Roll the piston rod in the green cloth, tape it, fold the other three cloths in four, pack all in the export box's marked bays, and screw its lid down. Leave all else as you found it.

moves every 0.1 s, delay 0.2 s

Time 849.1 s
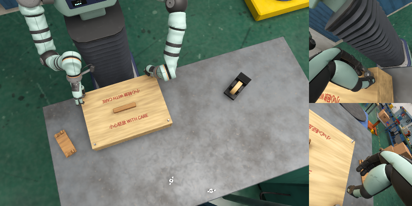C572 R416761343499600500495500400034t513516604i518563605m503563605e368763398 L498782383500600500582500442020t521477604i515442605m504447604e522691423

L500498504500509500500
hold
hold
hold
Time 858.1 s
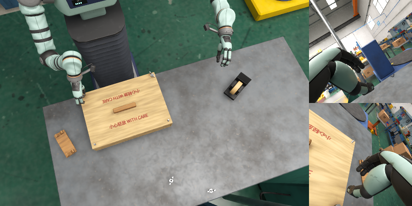C572 R416761344499600500495500400034t513516604i518563605m503563605e367763397 L585729379496573432470564570035t513485604i517437605m503437605e549698489

L571500559511466500500e495482513
L562501566512467501500e496485512
L552504570514470504500
L542502571514473506500
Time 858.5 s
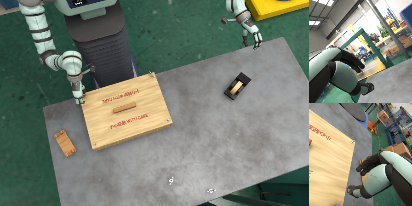C572 R416761344499600500495500400034t513516604i518563605m503563605e367763397 L619730405528582450437555555035t513485604i517437605m503437605e547689496

L530502569514476508500
L520501566513479509500
L511500561511482510500
L504498554509486510500
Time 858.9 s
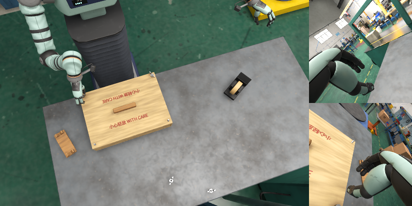C572 R416761344499600500495500400034t513516604i518563605m503563605e367763397 L634732437531593479415537537035t513485604i517437605m503437605e544682500

L500497547507488511500
L497496541506490511500
L494496534504493509500
L493496528503495508500
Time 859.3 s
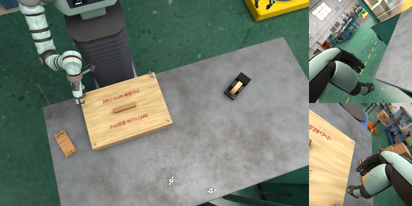C572 R416761344499600500495500400034t513516604i518563605m503563605e367763397 L634732459518598495405518523035t513485604i517437605m503437605e542677504

L494495522502496507500
L494495516501497506500
L495496512501497504500
L496497507
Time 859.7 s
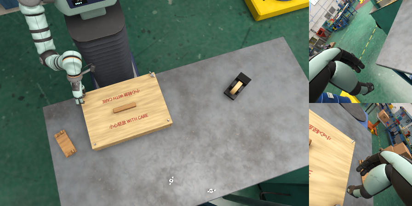C572 R416761344499600500495500400034t513516604i518563605m503563605e367763397 L632731469507600498402507518035t513485604i517437605m503437605e540674505

hold
L498498501
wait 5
L498498501
hold
hold
B500500499
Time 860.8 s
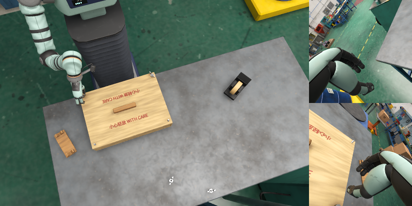C572 R416761344499600500495500400034t513516604i518563605m503563605e367763397 L631731471506600499401506516035t513485604i517437605m503437605e539673506

B500503495
B500507487
L500499501500500501500 B499512478
B499516470
B500520463
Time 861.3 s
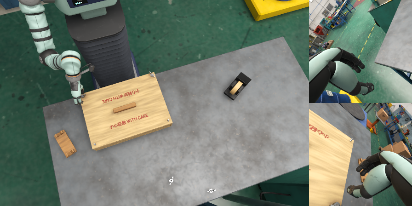C572 R413761345499600500491500400034t513516604i518563605m503563605e367763400 L633730464505600499402505520035t513485604i517437605m503437605e543674502

L500499501 B500524455
B500527448
B500530442
B500534437
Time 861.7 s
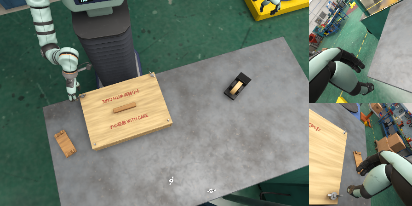C572 R406761350499600500476500403034t513516604i518563605m503563605e367763410 L641731433505600498406505535035t513485604i517437605m503437605e556674487

B500537432
B501538427
B501540424
B501542421
